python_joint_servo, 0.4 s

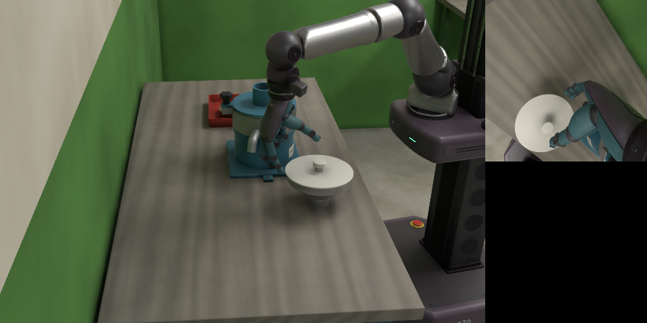R joints -38 50 -26 45 20 87 19, 573 298 144, -59 0 -81, 81 1 -59, 91, tips 15 -6 124, 24 100 125, 6 99 125, -10 40 66, -22 39 60. Torso joints 490. Base. Camera 996 1455 784, -22 -85 -48, -97 25 0
arm.servo_j([-0.658, 0.872, -0.458, 0.785, 0.347, 1.525, 0.337])
arm.gripper.move(0.091)
arm.move_thumb(0.015, -0.006, 0.124)
arm.move_index(0.024, 0.100, 0.125)
arm.move_middle(0.006, 0.099, 0.125)
arm.move_ring(-0.010, 0.040, 0.066)
arm.move_little(-0.022, 0.039, 0.060)
torso.move(0.490)
base.move(0.000, 0.000, 0.000)

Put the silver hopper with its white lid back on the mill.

arm.servo_j([-0.657, 0.872, -0.457, 0.787, 0.349, 1.523, 0.337])
arm.gripper.move(0.096)
arm.move_thumb(0.014, -0.030, 0.112)
arm.move_index(0.021, 0.124, 0.111)
arm.move_middle(0.005, 0.120, 0.115)
arm.move_ring(-0.014, 0.075, 0.108)
arm.move_little(-0.024, 0.054, 0.092)
